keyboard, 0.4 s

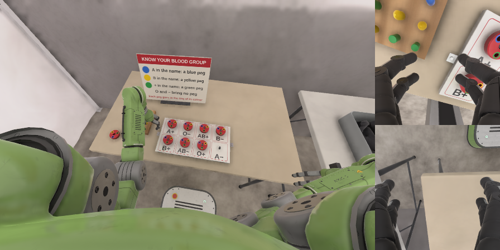R 558 656 85, 0 100 0, -99 0 16, 126, tips 18 -74 147, 18 74 147, -18 74 147, -18 -74 147. L -216 684 385, 1 100 0, 98 -1 19, 62, tips 19 39 147, 18 -39 146, -18 -39 146, -18 39 146. Base. Camera 765, 0 87 50, 100 0 0

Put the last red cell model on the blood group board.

L> a107 r5 s7 q34 x1
